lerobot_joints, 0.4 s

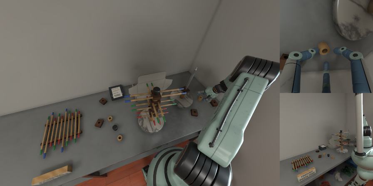R joints 63 57 82 42 34 -90, 350 -537 53, 37 -4 -93, 92 -11 38, 45, tips 0 -31 147, 27 16 146, -26 15 146. Torso joints 319. Base. Head -22 50. Camera 39 181 766, 59 -24 -77, -38 -93 0
{"j1.pos": 63.0, "j2.pos": 56.8, "j3.pos": 81.9, "j4.pos": 41.9, "j5.pos": 33.7, "j6.pos": -89.9, "grip.pos": 32, "thumb_x.pos": 0.0, "thumb_y.pos": -30.8, "thumb_z.pos": 146.7, "index_x.pos": 26.8, "index_y.pos": 15.6, "index_z.pos": 146.4, "middle_x.pos": -26.3, "middle_y.pos": 15.2, "middle_z.pos": 146.2, "t1.pos": 319.2, "forward.pos": 0.0, "left.pos": 0.0, "turn_left.pos": 0.0, "pan.pos": -22.1, "tilt.pos": 50.3}

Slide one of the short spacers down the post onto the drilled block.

{"j1.pos": 62.6, "j2.pos": 59.8, "j3.pos": 81.5, "j4.pos": 45.1, "j5.pos": 31.4, "j6.pos": -93.3, "grip.pos": 32, "thumb_x.pos": 0.0, "thumb_y.pos": -31.0, "thumb_z.pos": 146.9, "index_x.pos": 27.1, "index_y.pos": 15.7, "index_z.pos": 146.5, "middle_x.pos": -27.3, "middle_y.pos": 15.8, "middle_z.pos": 146.5, "t1.pos": 319.2, "forward.pos": 0.0, "left.pos": 0.1, "turn_left.pos": 0.0, "pan.pos": -22.1, "tilt.pos": 50.3}
